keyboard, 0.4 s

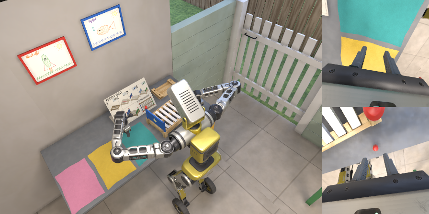R 187 1475 1230, 0 100 0, 85 0 53, 40. L -363 1384 977, 0 100 -1, 63 0 -77, 45. Base. Camera 1606, -6 75 66, 100 7 0

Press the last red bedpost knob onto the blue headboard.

R> d3 f45 s6
